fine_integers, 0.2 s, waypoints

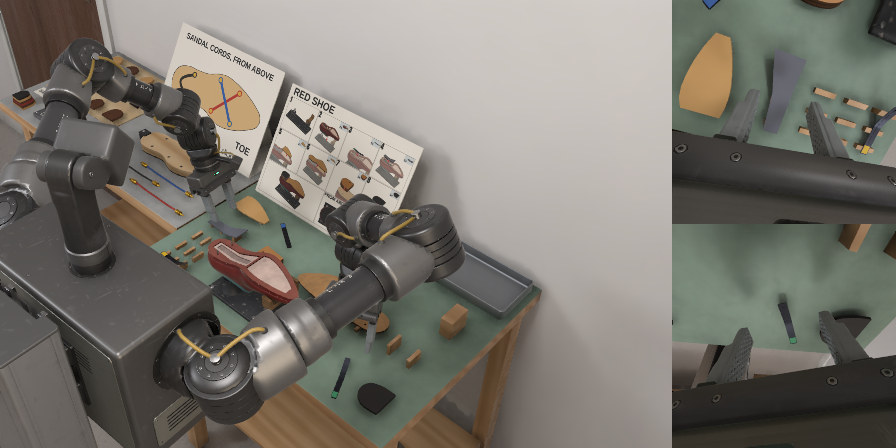R 451 -186 866, -24 -10 -96, 37 -93 0, 73. L 572 306 873, 2 -29 -96, -100 -5 0, 52. Camera -370 -816 2063, 59 48 -65, 64 -77 1
45111,-18564,86624,30119,5713,-4021,7311,57210,30609,87277,21223,-20102,3143,5237

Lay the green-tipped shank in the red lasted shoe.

44583,-18806,84609,30118,5713,-4025,3311,57231,30594,87269,21221,-20100,3141,5237
